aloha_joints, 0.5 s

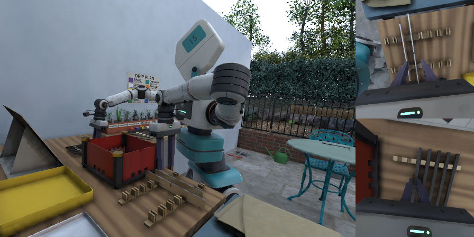R joints 107 41 -122 80 -73 65 4, 572 -274 35, 12 7 -99, 48 -88 0, 16. L joints 122 51 -111 137 -72 84 19, 288 205 108, -5 9 -99, 88 48 0, 45. Torso joints 289. Base. Camera 500 822 387, -37 -92 -14, -93 36 7
[2.121, 0.892, -1.940, 2.388, -1.253, 1.475, 0.328, 0.35, 1.870, 0.712, -2.132, 1.391, -1.279, 1.130, 0.076, 0.12, 0.289, 0.000, 0.000, 0.000]

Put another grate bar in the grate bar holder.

[2.120, 0.892, -1.941, 2.388, -1.254, 1.474, 0.328, 0.35, 2.026, 0.659, -2.033, 1.446, -1.172, 1.315, -0.144, 0.12, 0.290, 0.000, 0.000, 0.000]
